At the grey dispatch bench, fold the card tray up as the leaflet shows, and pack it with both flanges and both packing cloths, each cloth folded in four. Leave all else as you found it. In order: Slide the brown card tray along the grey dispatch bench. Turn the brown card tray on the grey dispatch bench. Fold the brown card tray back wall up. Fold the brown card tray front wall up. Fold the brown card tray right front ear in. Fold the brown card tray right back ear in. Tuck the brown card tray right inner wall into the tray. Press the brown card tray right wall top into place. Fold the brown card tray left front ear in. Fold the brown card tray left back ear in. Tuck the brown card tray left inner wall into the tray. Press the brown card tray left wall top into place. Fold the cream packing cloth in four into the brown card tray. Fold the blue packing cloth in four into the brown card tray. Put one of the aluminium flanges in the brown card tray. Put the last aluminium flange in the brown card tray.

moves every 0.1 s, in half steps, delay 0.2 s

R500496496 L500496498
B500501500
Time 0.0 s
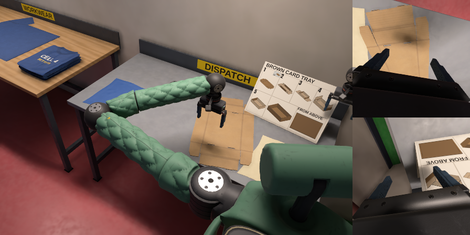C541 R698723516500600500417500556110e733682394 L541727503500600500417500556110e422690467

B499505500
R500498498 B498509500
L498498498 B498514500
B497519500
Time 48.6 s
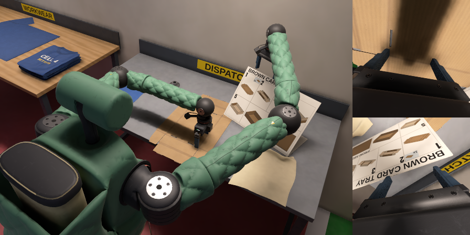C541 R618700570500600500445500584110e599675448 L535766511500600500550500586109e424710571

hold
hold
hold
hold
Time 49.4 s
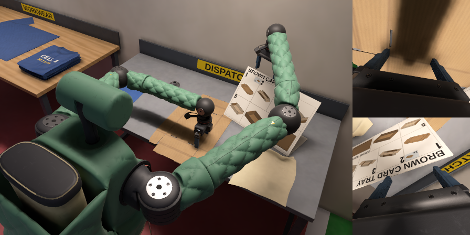C541 R618700570501600500445500584110e599675448 L535766511500600500550500586109e424710571

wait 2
R497484499 L496532498
R497472499 L496530498
R496470498 L496528498
R497478492500498500500 L496524498
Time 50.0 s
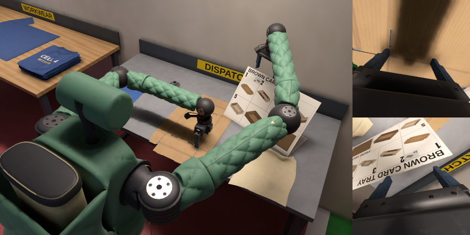C541 R618698571500600500445500584110e599675449 L535766511500600500550500586109e424710571

R496486476500492500500
R493492457500484500500 L498522497
R489496437500476500500
R488498421500470500500e537514437
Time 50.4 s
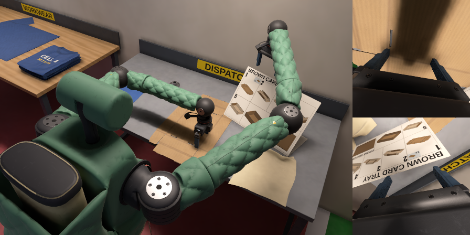C541 R617695567500600500442500581110e599673447 L535766511500600500550500586109e424710571

R488500410498464501500e539498421 L502522499
R489500404498462501500e537490415 L504522499500498500500
R490498406499462503500e533500420 L507522503
R493500406499460503500e530512420 L508522504500496500500
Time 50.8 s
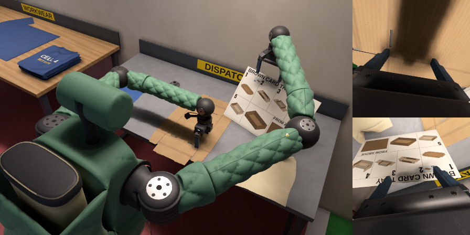C541 R615695550501600500425500566110e609674430 L535766511500600500550500587109e424710571

R498502417498462501500 L511522505
R499502426498466501500 L512522507500496500500
R502504434498468501500 L512522507499494498500
R504506437498470501500 L513522508
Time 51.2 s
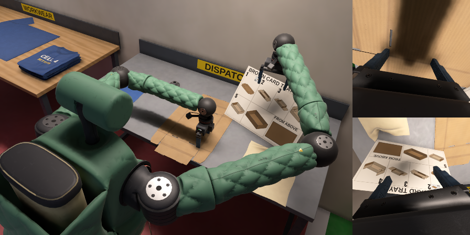C541 R614695531500600501409500542110e616674411 L537766512500600500549500587110e425709570

R505510436500470500500 L514522510500494500500
R507514438500470500500 L516522509500494500500
R511520437500470500500 L518522509500492500500
R509524438498470501500e508514447 L518522509500492500500
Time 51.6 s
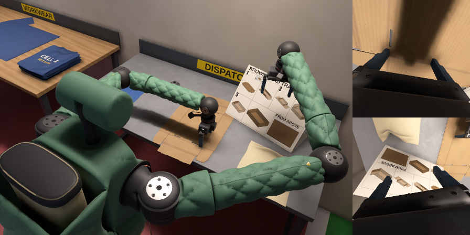C541 R616697517500600501402500520110e619677398 L540766513500600500546500589110e427710570

R510524440498470501500 L519522511500492500500
R512526442500470500500 L521522513500492500500
R514532442500470500500 L522522512500492500500
R516534441500468500500 L523522513500490500500
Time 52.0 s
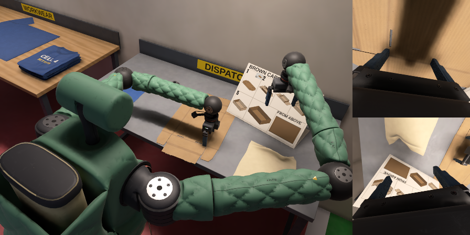C541 R619703504500600500400500497110e621680384 L544766515500600500542500591110e430710569

R518534445500470500500 L523522513500490500500
R519538446499470498500 L523522513500490500500
R518536452499472498500 L523522513500490500500
R517534457498474501500 L522522512500492500500
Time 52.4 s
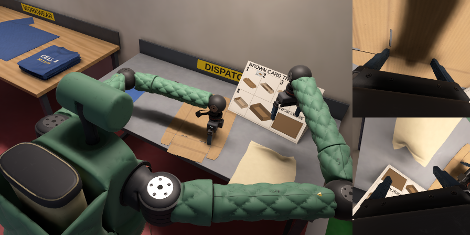C541 R623711492500600501403500474110e622685370 L550766518500600500537500593110e433710568

R514528464498480501500 L518522509500492500500
R511518476500486500500 L512522507
R507510488500492500500 L507522507
R502502496
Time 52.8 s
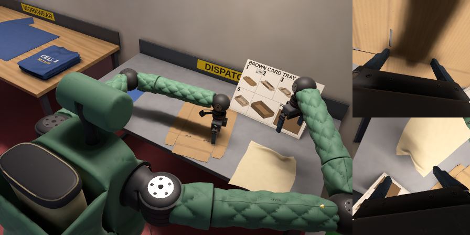C541 R627718483500600500409500458110e621688361 L554766520500600500533500595110e437710566

hold
hold
hold
hold
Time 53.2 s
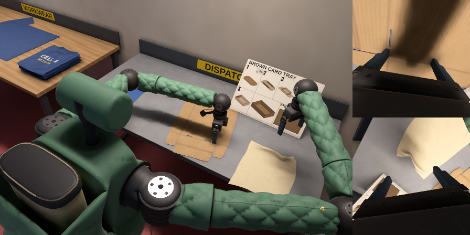C541 R628719482499600500410499456110e621689359 L555766520500600500532500595109e437710566

hold
hold
hold
hold
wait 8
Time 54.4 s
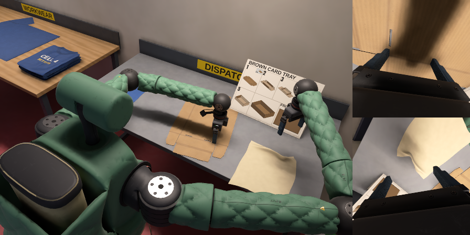C541 R628719482500600500410499456110e621689359 L555766520500600500532500595109e437710566

hold
hold
hold
hold
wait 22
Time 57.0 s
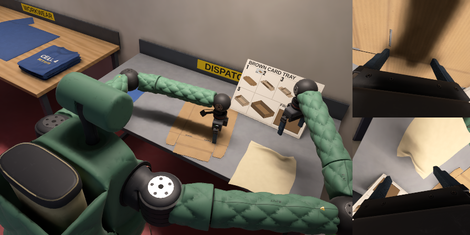C541 R628719482500600500410499456110e621689359 L555766520500600500532500595109e437710566

hold
hold
hold
hold
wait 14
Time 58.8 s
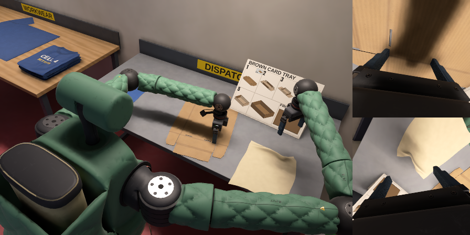C541 R628719482500600500410499456110e621689359 L555766520500600500532500595109e437710566

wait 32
L498510501
L498500501
L497488507e504492499
Re501496504 L493478514
